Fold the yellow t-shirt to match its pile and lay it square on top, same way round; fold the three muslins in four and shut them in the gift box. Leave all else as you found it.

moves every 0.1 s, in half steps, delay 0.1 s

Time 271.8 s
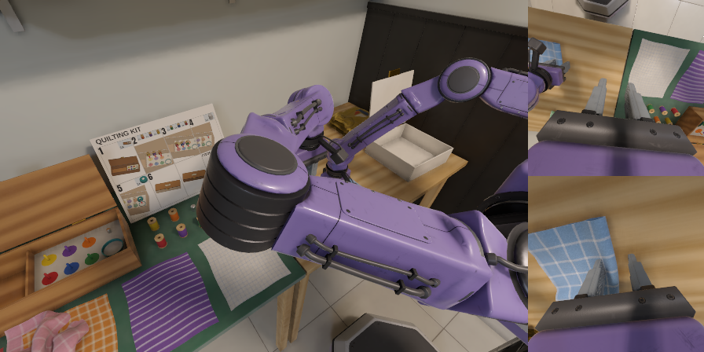C542 R560677414506600503416506446042e615562399 L524617371500600500416500445034e499544294

R500506500
hold
hold
R502502502500500500494
R507502505
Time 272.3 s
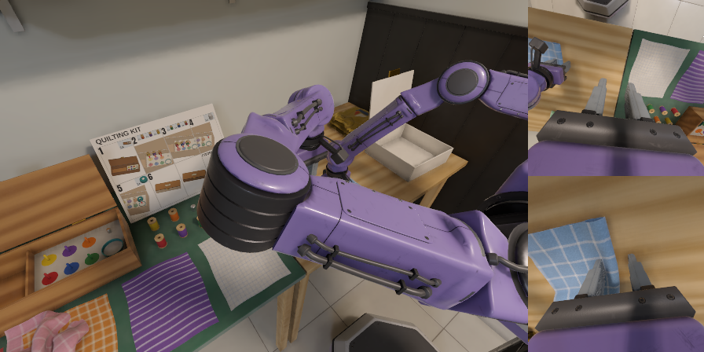C542 R560678414505600503416506446041e615563399 L524617371500600500416500445034e499544294

R511502507500500500494
R515502510
R517502510500500500494
R517502510
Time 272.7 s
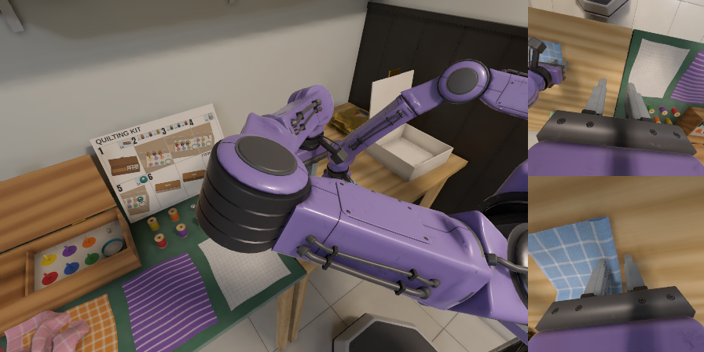C542 R561678414505600503416506446030e616563399 L524617371500600500416500445034e499544294

R513502509500500500494
R511502507
R507504505500500500494
hold
